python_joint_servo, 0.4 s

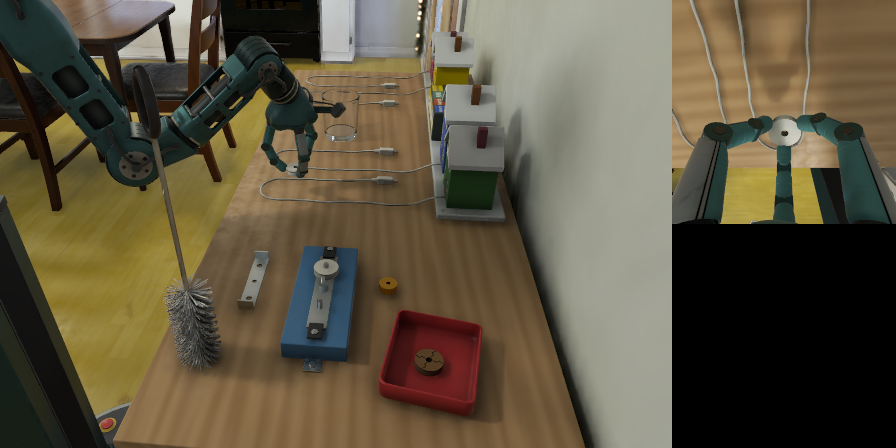R joints -8 14 113 20 -91 154, 483 96 64, 2 0 -100, -75 -66 -2, 33, tips 0 -24 152, 22 13 152, -22 12 152. Torso joints 845. Base. Camera 359 -867 584, 17 81 -57, 98 -22 -1
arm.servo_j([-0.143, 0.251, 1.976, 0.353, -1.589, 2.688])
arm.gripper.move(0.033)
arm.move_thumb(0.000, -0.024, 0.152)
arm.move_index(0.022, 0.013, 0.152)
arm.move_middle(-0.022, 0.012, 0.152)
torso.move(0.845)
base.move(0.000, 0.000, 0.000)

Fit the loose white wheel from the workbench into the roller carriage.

arm.servo_j([0.016, 0.183, 2.166, 0.332, -1.595, 2.709])
arm.gripper.move(0.019)
arm.move_thumb(0.000, -0.017, 0.150)
arm.move_index(0.013, 0.007, 0.148)
arm.move_middle(-0.013, 0.007, 0.148)
